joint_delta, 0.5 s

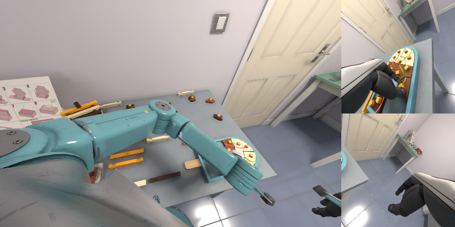R joints 106 71 -124 133 36 -78 109, 420 -340 94, 0 0 -100, 84 -55 0, 18, tips 16 24 125, 15 70 125, 7 44 74. L joints 73 0 -98 99 28 -95 102, 414 -77 43, 0 0 -100, -100 -2 0, 4, tips 15 -33 125, 16 -60 126, 6 -44 68. Torso joints 297. Base. Head 32 46. Camera 140 43 553, 59 37 -72, 53 -85 0

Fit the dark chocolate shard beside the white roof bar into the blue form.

R500500500501500499500499t500500500i500500500m500500500 L537565525592535465504514t500509500i499491500m500500502 B500500500
